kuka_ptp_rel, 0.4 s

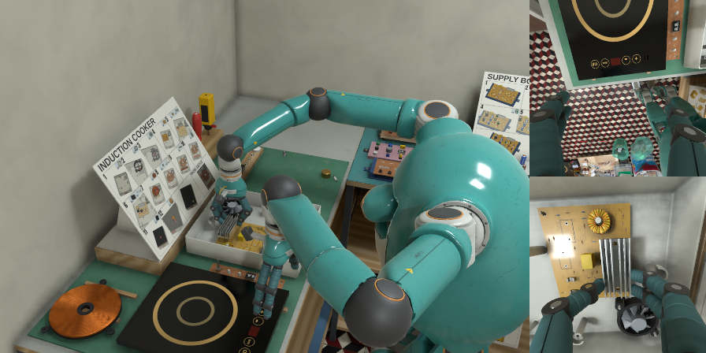R joints 96 35 -83 69 -86 79 -121, 559 -68 58, 1 3 -100, 100 -9 1, 30, tips 0 -24 145, 12 23 147, -12 22 146. L joints 91 93 -64 128 -72 90 -48, 346 289 198, 0 -1 -100, -26 -96 1, 126, tips 0 75 145, 12 -74 147, -12 -74 147. Torso joints 471. Base. Camera 205 1040 976, 19 -81 -55, -97 -23 1

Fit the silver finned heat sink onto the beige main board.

R: PTP_REL {A1 -0.70, A2 -0.45, A3 -0.28, A4 -0.42, A5 -0.47, A6 -0.71, A7 -0.12}
R: GRIP(14.9)
